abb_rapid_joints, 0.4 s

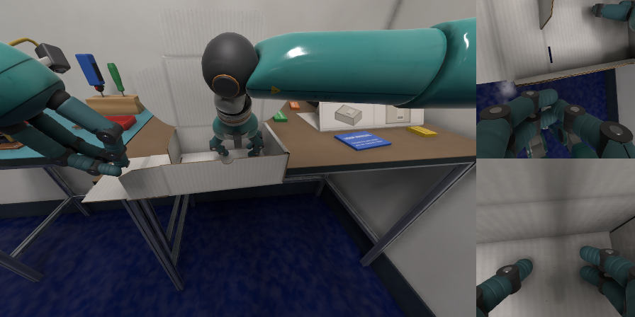R joints 69 28 -66 92 -147 86 -15, 546 -44 822, 51 -9 -85, -2 -100 9, 48, tips 0 -33 145, 12 33 146, -12 33 147. L joints 42 56 -28 128 -109 84 -34, 392 143 913, 19 -40 -90, -16 -92 37, 0, tips 0 4 144, 12 -6 146, -12 -5 147. Torso joints 474. Base. Head -6 35. Camera 193 -9 1043, 82 -8 -57, -10 -99 0
T_ROB_R: MoveAbsJ [69.3,28.0,-66.2,91.6,-147.3,86.4,-15.4], vmax, fine, tool0;
T_ROB_R: g_MoveTo 48.3;
T_ROB_R: Set_thumb [0.0,-32.5,145.0];
T_ROB_R: Set_index [11.5,32.7,146.5];
T_ROB_R: Set_middle [-11.5,33.1,146.6];
T_ROB_L: MoveAbsJ [42.1,56.0,-28.1,128.1,-108.8,84.4,-33.7], vmax, fine, tool0;
T_ROB_L: g_MoveTo 0.0;
T_ROB_L: Set_thumb [0.0,4.0,143.6];
T_ROB_L: Set_index [11.5,-6.2,145.9];
T_ROB_L: Set_middle [-11.5,-4.8,146.7];
Set_torso [473.9];
Set_base [0.0,0.0,0.0];
Set_head [-5.9,35.0];

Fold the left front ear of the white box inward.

T_ROB_R: MoveAbsJ [68.8,27.3,-67.1,89.7,-147.4,85.4,-15.7], vmax, fine, tool0;
T_ROB_R: g_MoveTo 59.9;
T_ROB_R: Set_thumb [0.0,-43.0,147.0];
T_ROB_R: Set_index [11.5,33.4,146.2];
T_ROB_R: Set_middle [-11.5,33.9,147.8];
T_ROB_L: MoveAbsJ [33.6,55.8,-32.9,132.3,-122.7,78.2,-36.2], vmax, fine, tool0;
T_ROB_L: Set_thumb [0.0,4.1,143.7];
T_ROB_L: Set_index [11.5,-5.5,145.8];
T_ROB_L: Set_middle [-11.5,-3.5,146.0];
Set_torso [472.3];
